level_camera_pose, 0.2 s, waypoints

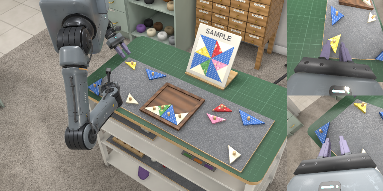R -284 1135 1233, -19 59 79, 97 0 23, 30. L -205 1146 1509, 57 62 -54, -69 0 -72, 30. Base. Camera 1217, -6 70 71, 100 9 0
R429784558481559579597500523030 L449786627557562446431500428030 B500500500

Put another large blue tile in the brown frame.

R411787568464559572589500545030 L449786627556562445430500428030
